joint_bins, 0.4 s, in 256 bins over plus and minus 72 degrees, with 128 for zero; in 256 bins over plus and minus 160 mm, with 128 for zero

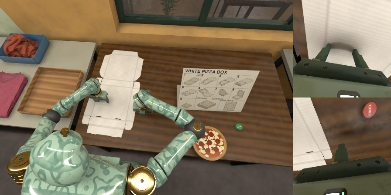R joints 97 47 -88 116 -129 110 34, 460 -195 82, -1 0 -100, -1 -100 0, 0. L joints 70 20 -58 87 106 -134 -79, 547 112 15, 0 0 -100, -3 -100 0, 69. Torso joints 233. Base. Camera 139 -273 997, 42 7 -90, 10 -99 -3

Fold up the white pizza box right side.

123 127 126 121 126 122 125 0 128 128 122 139 131 128 141 160 128 128 128 128
